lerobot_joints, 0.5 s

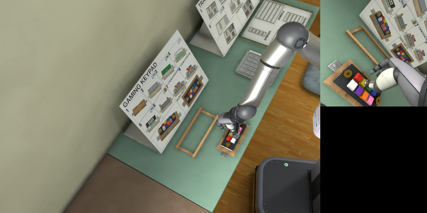R joints 140 -6 31 116 103 34 -59, 426 4 49, -20 10 -97, 88 -41 -23, 10, tips 12 23 104, 13 55 105, 6 36 62, -9 34 55. Torso joints 747. Base. Camera 462 664 1312, 17 -50 -85, -98 -16 -10
{"j1.pos": 139.8, "j2.pos": -6.3, "j3.pos": 30.8, "j4.pos": 116.1, "j5.pos": 103.0, "j6.pos": 34.1, "j7.pos": -59.4, "grip.pos": 13, "thumb_x.pos": 12.2, "thumb_y.pos": 22.6, "thumb_z.pos": 104.1, "index_x.pos": 13.0, "index_y.pos": 54.7, "index_z.pos": 105.5, "middle_x.pos": 5.5, "middle_y.pos": 36.3, "middle_z.pos": 62.1, "ring_x.pos": -8.6, "ring_y.pos": 34.0, "ring_z.pos": 55.4, "t1.pos": 746.5, "forward.pos": 0.0, "left.pos": 0.0, "turn_left.pos": 0.0}

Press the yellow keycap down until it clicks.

{"j1.pos": 143.0, "j2.pos": -4.2, "j3.pos": 33.4, "j4.pos": 117.2, "j5.pos": 105.8, "j6.pos": 37.8, "j7.pos": -62.5, "grip.pos": 40, "thumb_x.pos": 13.1, "thumb_y.pos": 8.6, "thumb_z.pos": 105.0, "index_x.pos": 13.0, "index_y.pos": 67.7, "index_z.pos": 105.5, "middle_x.pos": 5.5, "middle_y.pos": 36.3, "middle_z.pos": 62.3, "ring_x.pos": -8.6, "ring_y.pos": 34.1, "ring_z.pos": 55.1, "t1.pos": 746.2, "forward.pos": 0.1, "left.pos": 0.2, "turn_left.pos": 0.0}
